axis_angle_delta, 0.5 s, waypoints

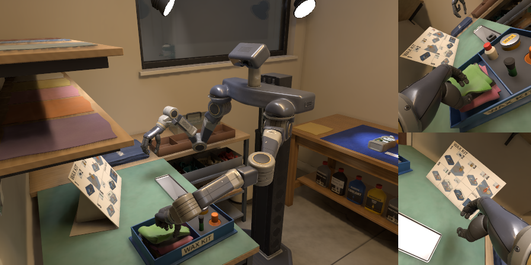R 465 -297 965, 18 13 -97, 98 1 19, 31, tips 15 24 124, 23 69 125, 6 70 126, -10 41 66, -22 39 59. L 620 237 896, 0 -15 -99, -3 99 -15, 28, tips 15 -25 124, 24 -68 125, 6 -68 125, -10 -40 66, -21 -39 60. Base. Camera 955 988 1576, -49 -80 -35, -85 53 -3

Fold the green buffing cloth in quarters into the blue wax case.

right position: 0.0 0.0 0.0; gripper: 3.1; thumb: 0.0 0.0 0.0; middle: 0.0 0.0 -0.1; ring: 0.0 0.0 0.0; little: 0.0 0.0 0.0
left position: 0.0 0.1 2.1; rotation: -0.50 0.86 0.12 0.1; gripper: 2.8; thumb: 0.0 0.0 0.0; index: 0.0 0.0 0.0; middle: 0.0 0.0 0.0; little: 0.0 0.0 0.0
base: 0.0 0.0 0.0
